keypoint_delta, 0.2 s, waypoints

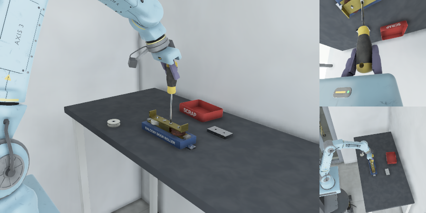R 32 197 876, 37 91 20, -49 1 87, 33. Base. Camera 412, 0 33 94, 100 -1 0

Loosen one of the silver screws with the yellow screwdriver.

R505505486468502556491502491 B500500500
